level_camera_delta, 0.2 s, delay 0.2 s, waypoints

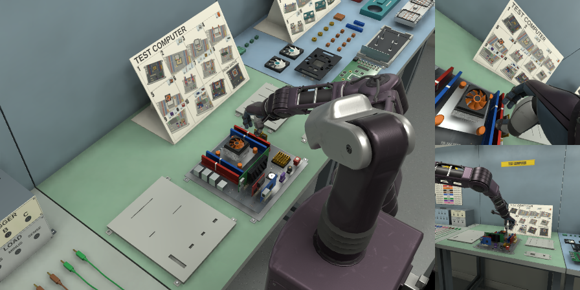R 109 941 976, -3 100 3, -55 -4 83, 29, tips 12 19 105, 20 60 106, 5 60 106, -8 34 55, -18 33 50. Base. Camera 1043, 0 72 70, 100 0 0

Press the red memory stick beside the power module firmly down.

R505526548496516497513t500493500i500506500m500507500r500500500l500500500 B500500500
